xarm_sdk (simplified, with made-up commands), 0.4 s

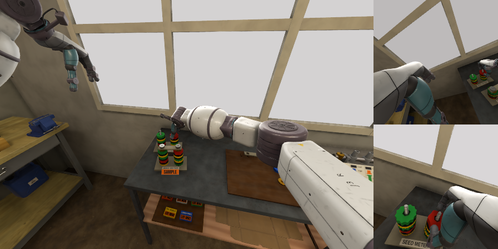R 914 174 121, 2 29 -96, 99 -13 -2, 29, tips 25 25 135, 25 92 136, 9 56 79. L 669 461 530, 0 0 -100, -99 -17 0, 119, tips 22 14 152, 30 -130 154, 6 -130 154. Base. Camera 172 9 661, 85 9 -52, 10 -99 0
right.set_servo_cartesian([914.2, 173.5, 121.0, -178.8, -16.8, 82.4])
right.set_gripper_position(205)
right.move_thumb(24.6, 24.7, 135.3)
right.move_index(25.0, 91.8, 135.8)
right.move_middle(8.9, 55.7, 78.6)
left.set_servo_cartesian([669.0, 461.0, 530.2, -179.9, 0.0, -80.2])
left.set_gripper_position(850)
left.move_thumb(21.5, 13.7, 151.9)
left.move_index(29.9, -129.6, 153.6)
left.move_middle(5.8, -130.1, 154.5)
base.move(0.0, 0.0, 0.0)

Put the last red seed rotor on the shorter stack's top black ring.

right.set_servo_cartesian([914.0, 173.6, 121.0, -178.8, -16.7, 82.4])
right.set_gripper_position(204)
right.move_thumb(24.6, 24.2, 136.8)
right.move_index(24.7, 92.4, 137.3)
right.move_middle(8.9, 55.8, 78.5)
left.set_servo_cartesian([668.8, 461.0, 530.2, -179.9, 0.0, -80.2])
base.move(-0.2, 0.0, 0.0)
